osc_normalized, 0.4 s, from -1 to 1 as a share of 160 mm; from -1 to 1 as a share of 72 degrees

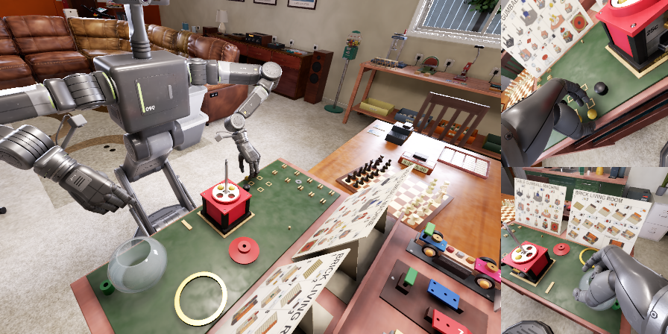R 412 -292 242, -4 54 -84, 100 8 0, 23, tips 15 20 124, 15 73 126, 7 43 74, -10 40 66, -21 40 59. L 381 193 49, 0 1 -100, -100 2 0, 38, tips 15 -20 124, 24 -73 125, 7 -74 125, -10 -41 66, -21 -39 60. Base. Camera 918 -409 680, -53 61 -59, 72 69 7

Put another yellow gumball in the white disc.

[0.000, 0.000, 0.000, 0.000, 0.000, 0.000, 0.52, 0.000, 0.000, 0.000, 0.000, 0.000, 0.000, 0.000, 0.000, 0.000, 0.000, 0.000, 0.000, 0.000, 0.000, 0.000, 0.000, -0.007, -0.106, -0.008, 0.005, 0.000, 0.48, 0.001, -0.027, 0.000, 0.000, 0.027, 0.000, 0.000, 0.033, 0.000, 0.000, 0.000, 0.000, 0.000, 0.000, 0.000, 0.000, 0.000, 0.000]
